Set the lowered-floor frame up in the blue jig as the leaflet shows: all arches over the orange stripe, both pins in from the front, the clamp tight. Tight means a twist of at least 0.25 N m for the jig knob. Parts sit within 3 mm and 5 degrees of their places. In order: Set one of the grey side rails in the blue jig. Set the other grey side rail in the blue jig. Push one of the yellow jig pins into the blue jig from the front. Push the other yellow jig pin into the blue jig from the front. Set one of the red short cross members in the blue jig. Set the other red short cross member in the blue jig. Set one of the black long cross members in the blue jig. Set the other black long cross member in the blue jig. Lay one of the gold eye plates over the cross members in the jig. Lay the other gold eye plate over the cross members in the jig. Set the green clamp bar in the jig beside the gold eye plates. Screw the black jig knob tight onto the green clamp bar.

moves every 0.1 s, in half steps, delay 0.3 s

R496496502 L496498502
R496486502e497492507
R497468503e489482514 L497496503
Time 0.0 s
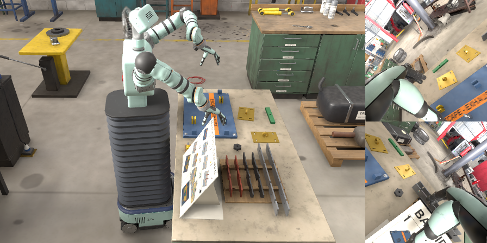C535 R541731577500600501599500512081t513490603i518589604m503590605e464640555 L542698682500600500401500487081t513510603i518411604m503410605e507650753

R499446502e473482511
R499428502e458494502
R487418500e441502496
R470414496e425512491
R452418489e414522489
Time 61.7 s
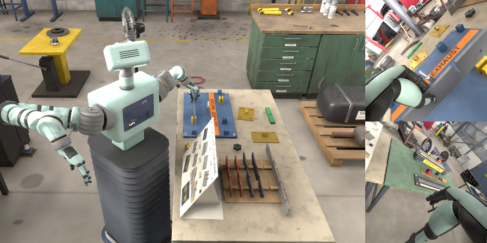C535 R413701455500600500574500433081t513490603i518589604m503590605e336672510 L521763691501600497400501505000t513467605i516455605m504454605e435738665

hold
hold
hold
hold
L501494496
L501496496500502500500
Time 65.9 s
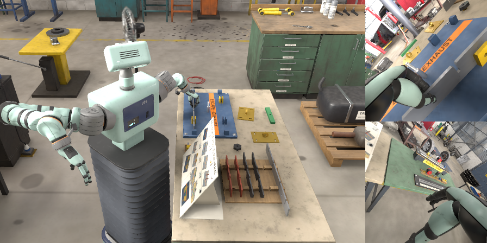C535 R413701455500600500574500433081t513490603i518589604m503590605e336673510 L521776691501600496400502508000t513467605i516454605m504455605e437746659

L501496498499500502500
hold
hold
L501502498t500497499i501503499m500501500
Lt500499500i500501500
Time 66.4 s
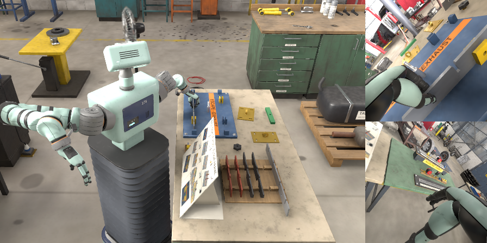C535 R413701455500600500574500433081t513490603i518589604m503590605e336673510 L521778691501600496400502508000t513467605i516454605m504455605e438746659

Lt500501500i500499500m500499500
L501496498
L501484498t500501499i500499499m500498499
L503468500t500502500i499498500m500498500
L503452500t500506500i499494500m500494500
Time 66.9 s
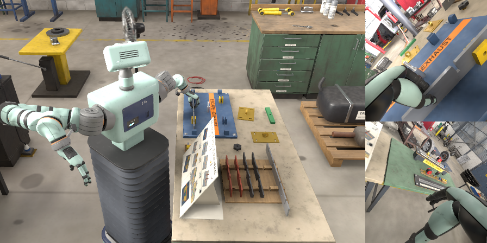C535 R413701455500600500574500433081t513490603i518589604m503590605e336673510 L521778691501600495400501508003t513469605i517453605m504454605e438746659

L507440501t500510500i500488501m500489501e497472526
L524436502t500510499i501490500
L540438504i502494500
L549458506t500503500m499497500e534484543
L552478506e551514526
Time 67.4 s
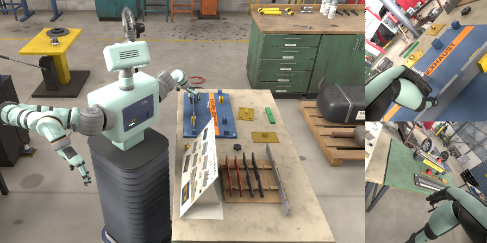C535 R413701455500600500574500433081t513490603i518589604m503590605e336673510 L521768691501600496400501508015t513475605i516446605m504447605e437741664

L547490505e546520516
L536496503e531508512
L520498501e518504507
hold
hold
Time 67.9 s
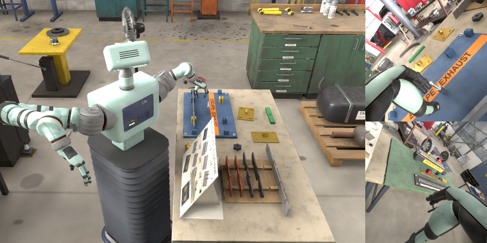C535 R413701455500600500574500433081t513490603i518589604m503590605e336673510 L533759693501600495400501508028t513481605i518441605m503440605e447739674

hold
hold
hold
hold
L503500500
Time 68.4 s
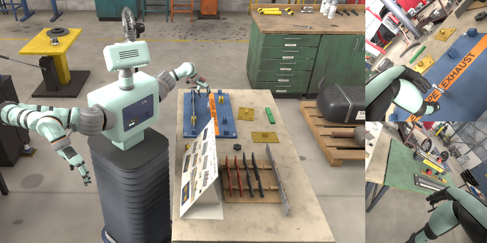C535 R413701455500600500574500433081t513490603i518589604m503590605e336673510 L536758693501600495400501508028t513481605i518441605m503440605e449739675

hold
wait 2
R501494498 L503494500e490478510
R501482498e499474507 L503482500e473434524
R500464500e500446513 L501466498e466398532
R500452500e501428514 L500452500e471384533
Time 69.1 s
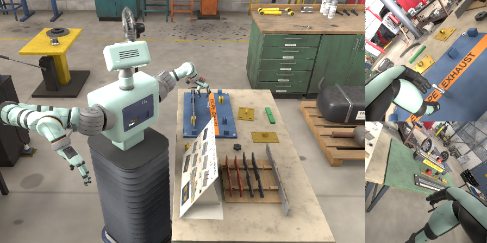C535 R413701455500600500574500433081t513490603i518589604m503590605e336673510 L536759693501600495400501508028t513481605i518441605m503440605e449739675

R503446500e504422514 L500446500e478382531
R504454498e504430511 L501454498e486412520
R505460497e502438510 L503458497e494444511
R505464497e502442510 L504462498e496462505
R503464497e502446510 L504464498e499466502
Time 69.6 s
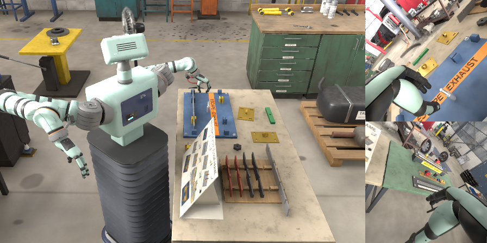C535 R412691456500600500574500433081t513490603i518589604m503590605e336658513 L536749693501600496400501508028t513481605i518441605m503440605e442713683

R501470498e499450507 L501470498e498472499
Re499464504 L500484500e500484500
hold
R504500498
hold
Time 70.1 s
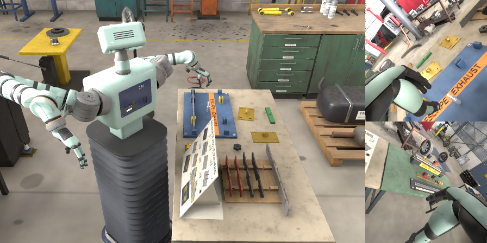C535 R413681455500600500574500433081t513490603i518589604m503590605e337642514 L536739693501600495400501508028t513481605i518441605m503440605e442701685

hold
hold
B497504492
B490511476
B483519459
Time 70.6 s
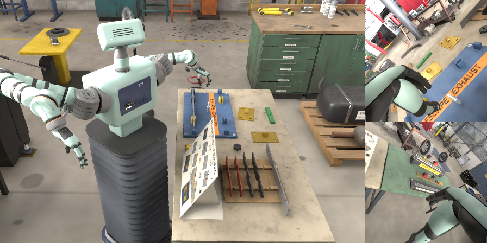C535 R413681455500600500574500433081t513490603i518589604m503590605e337640514 L536739693501600495400501508028t513481605i518441605m503440605e442700685

B479525448
B477527445
L504502508 B479524451
B485517464
B493508482
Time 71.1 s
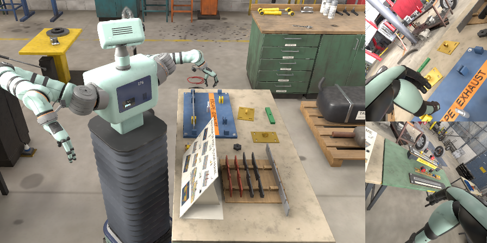C535 R400682467500600501566500425081t513490603i518589604m503590605e331640536 L548738690501600496402501519028t513481605i518441605m503440605e455700694

hold
hold
hold
hold
hold
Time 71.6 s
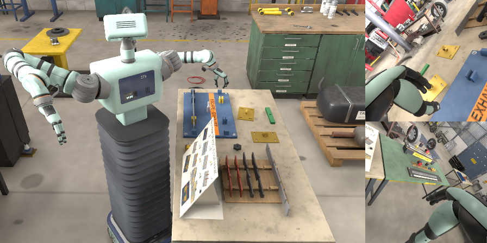C535 R389681485500600500558500418081t513490603i518589604m503590605e328640556 L562739689500600495405501530028t513481605i518441605m503440605e468700701

hold
R504496501
hold
hold
L506494474e507516495
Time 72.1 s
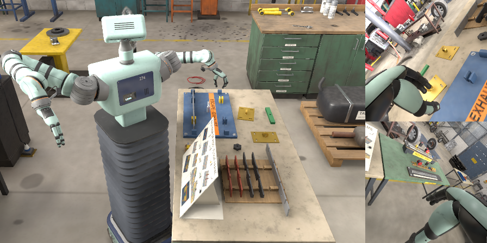C535 R388681484500600500558500418081t513490603i518589604m503590605e328640558 L561739689500600495405501530028t513481605i518441605m503440605e467700701

L515496459500498500500e518534491
L524498442500496500500e532556482
L532498425500496500500e547574474
L539494411502494501500e562574471
L542492400502494501500e573548479
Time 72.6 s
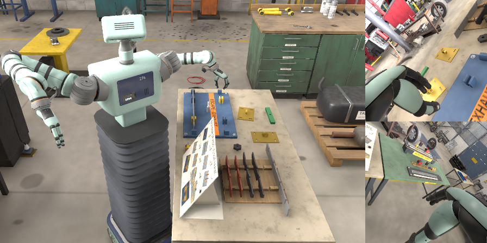C535 R388681483500600500558500418081t513490603i518589604m503590605e328640557 L562738685500600495405501530028t513481605i518441605m503440605e469704700

L540492396503496500500e576522489
L539492398501496498500e579512492
L539492398500494500500e588508489
L538494399500494500500e595506481
L539492401500494500500e598502474
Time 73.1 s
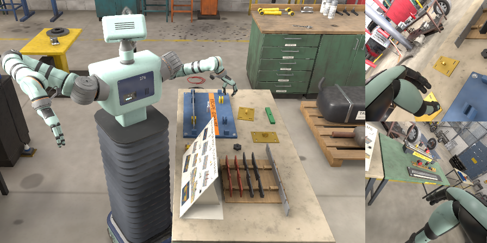C535 R389681483500600500558500418081t513490603i518589604m503590605e328640557 L571737662500600496403501525028t513481605i518441605m503440605e487718694

L540492399500494500500e602498466
L540494396500496500500e600496455
L539496398500496500500e597496447
L538502399500494500500e589498438
L538510399500494500500e579504430
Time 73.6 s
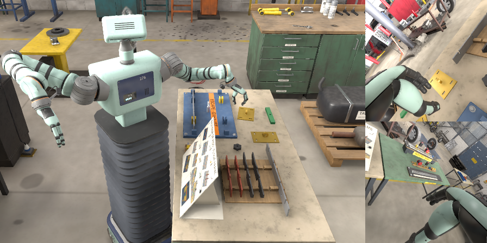C535 R388681483500600500558500418081t513490603i518589604m503590605e328640558 L583736632500600498402500519028t513481605i518441605m503440605e514719688

L538516399498496499500e567510423
L538522402498496499500e555514416
L537524404500496500500e547516410
L535526402500496500500
L535528402498494499500
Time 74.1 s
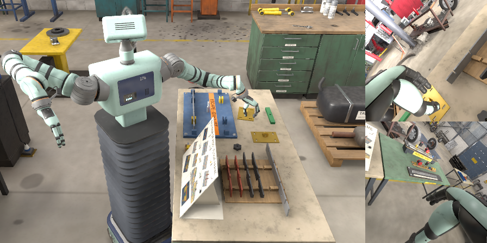C535 R389681483500600500558500418081t513490603i518589604m503590605e328640558 L593738607500600499401500514028t513481605i518441605m503440605e538719670

L535528402498496499500
L534528401499496502500
L534528401499496502500
L535530402498496499500
L535532402498496499500
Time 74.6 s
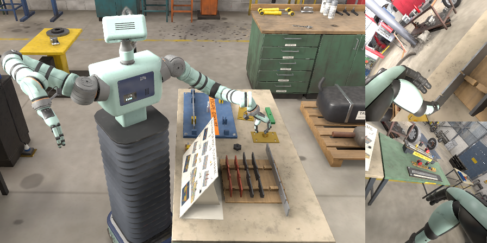C535 R389681483500600500558500418081t513490603i518589604m503590605e328640558 L604746577500600500400500508028t513481605i518440605m503440605e549723644

L532534403498496499500
L530538409498496499500
L524546429
L515552450498498499500
L504550475
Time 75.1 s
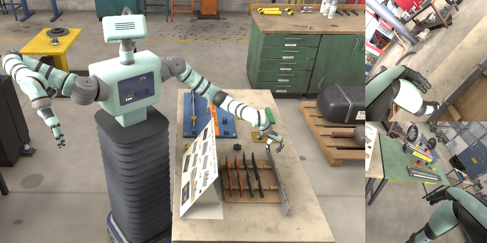C535 R389681483500600500558500418081t513490603i518589604m503590605e328640558 L615755550499600501400499503028t513481605i518440605m503440605e552719614

L499542494
L496526502
hold
hold
hold
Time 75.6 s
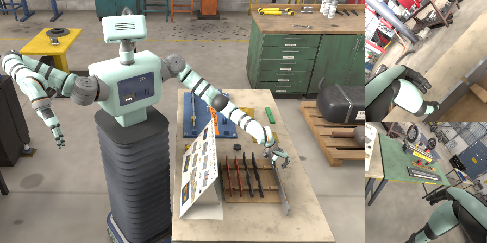C535 R389681482500600500558500418081t513490603i518589604m503590605e328640558 L619766538500600501400500500028t513481605i518440605m503440605e550714597

hold
hold
hold
L496496505
hold
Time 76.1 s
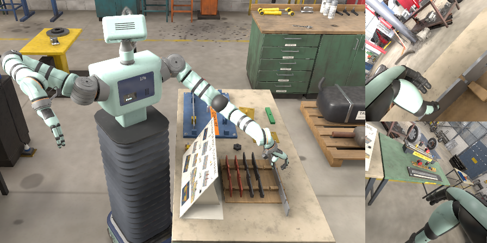C535 R389681483500600500558500418081t513490603i518589604m503590605e328640558 L619769538500600500400500501028t513481605i518440605m503440605e550714598

hold
hold
hold
L502512504
L504526508
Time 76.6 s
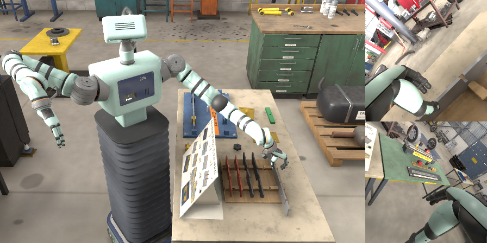C535 R389681483500600500558500418081t513490603i518589604m503590605e328640558 L618769539500600500400500501028t513481605i518440605m503440605e550715598

L504534508
L502540507
L500534503
L499522502
L499510502
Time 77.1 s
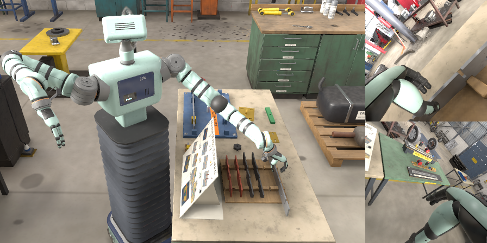C535 R389681483500600500558500418081t513490603i518589604m503590605e328640558 L619775540500600500400500501028t513481605i518440605m503440605e549715596

hold
hold
hold
hold
Lt500486500i500509501m500512500
Lt501483499i501510500
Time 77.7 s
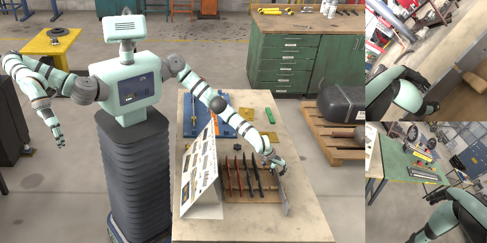C535 R389681483500600500558500418081t513490603i518589604m503590605e328640558 L619780540500600500400500501028t513481605i518440605m503440605e548714593

Li500512499m500513499
Li500512497m500508498
Lt501491497m501506498
Lt501488496i499510497m501508496
Lt501483493i498512495m501509495
Lt502480491i498516492m501511493
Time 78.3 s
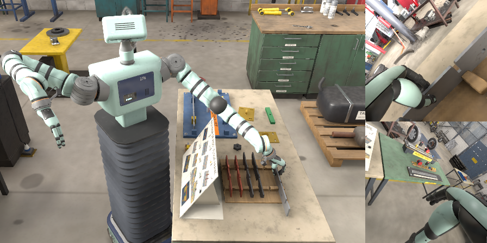C535 R389681483500600500558500418081t513490603i518589604m503590605e328640558 L619780540500600500400500501003t513468605i518451605m503452606e548714593

Lt502478490i499517491m500512492
Lt502475488i499518490m499512492
Lt503471486m497512492
hold
hold
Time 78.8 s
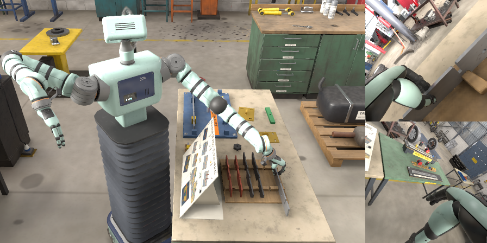C535 R389681483500600500558500418081t513490603i518589604m503590605e328640558 L619780540500600500400500501000t513469605i518456604m507456604e548714593

hold
hold
L499494504
hold
hold
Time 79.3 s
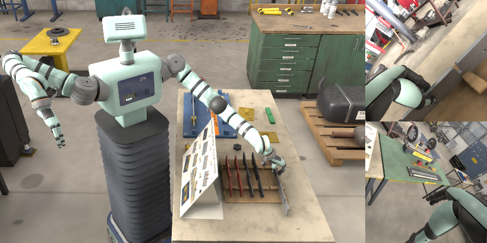C535 R389681483500600500558500418081t513490603i518589604m503590605e328640558 L619780540500600500400500501000t513469605i518457604m504456603e548714593

hold
Lt501494498i499503498m500497502
Lt501491497i499505497m500495504
Lt501487496i499507496m500494504
Lt501484495i499511495
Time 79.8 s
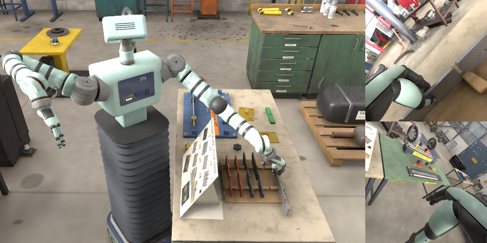C535 R389681483500600500558500418081t513490603i518589604m503590605e328640558 L619780540500600500400500501000t513469605i518457604m504456603e548714593

L500496503t502482493i499515493m500501499
Lt502481492i500515494m500504498
hold
hold
L500496503500502500500t501498499i503505498m500502498
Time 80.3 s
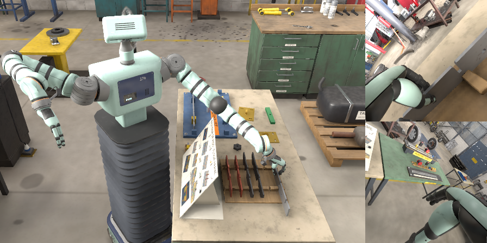C535 R389681483500600500558500418081t513490603i518589604m503590605e328640558 L619780540500600500400500501002t513467605i518454604m504451606e548714593

Lt502496499i503508496
Lt503493498i502510495
Lt504488496i501513493m500502499
Lt503484494i499515492
Lt503481492i497516491m500501500
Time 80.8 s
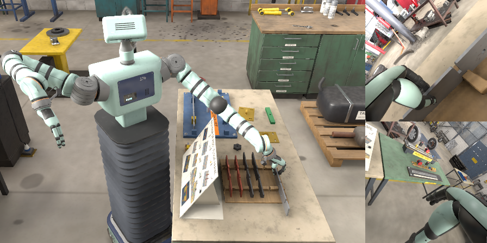C535 R389681483500600500558500419081t513490603i518589604m503590605e328640558 L619780540500600501400500502003t513470605i517455604m504454604e548714593

Lt501475489i494514492m500501500
Lt501470486i495514493
Lt501469484m500503499
Lt501469484i498514494m499505499
Lt502469483m500507498
